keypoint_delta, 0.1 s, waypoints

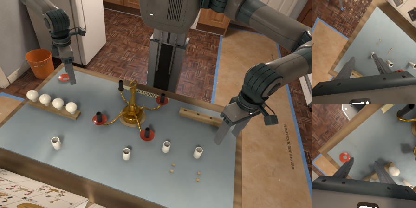R -323 651 742, 0 100 -1, 47 -1 -89, 80. L 308 586 413, -1 100 0, -88 0 -47, 72. Base. Camera 757, 8 73 68, 99 -10 0

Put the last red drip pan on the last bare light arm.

R461520551498499502498501502 L501500501499500499499500499 B500500500
